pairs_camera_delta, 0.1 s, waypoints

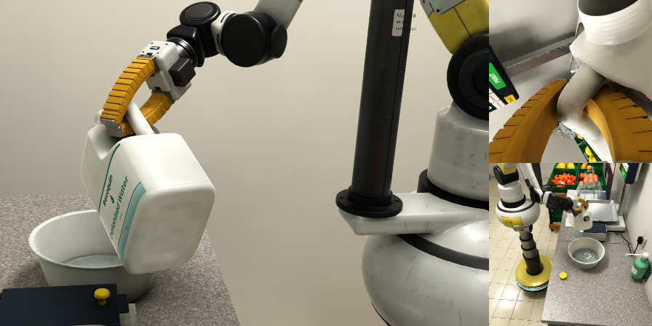R -199 -53 1136, -50 66 -56, 29 74 61, 0. Camera 671, 5 -94 -33

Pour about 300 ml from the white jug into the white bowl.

position x=-1 y=-42 z=+30 rotation rx=+9.3 ry=-2.2 rz=+7.5 grip=+1
